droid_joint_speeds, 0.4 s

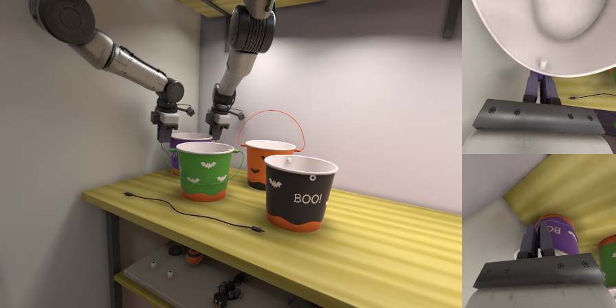R joints 27 -3 -4 40 7 -53 64, 570 -156 140, 25 13 -96, -85 -45 -28, 9. L joints 23 0 -51 56 2 -67 -13, 469 32 141, 24 13 -96, -85 -45 -28, 9. Torso joints 697. Base. Camera -407 -73 275, 97 -15 -21, -15 -99 6

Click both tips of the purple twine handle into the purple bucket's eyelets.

[0.01, 0.00, 0.00, -0.01, 0.01, 0.00, -0.01, 0.73, 0.01, -0.01, 0.00, -0.01, 0.00, -0.01, 0.00, 0.72, 0.000, 0.000, 0.000, 0.000]
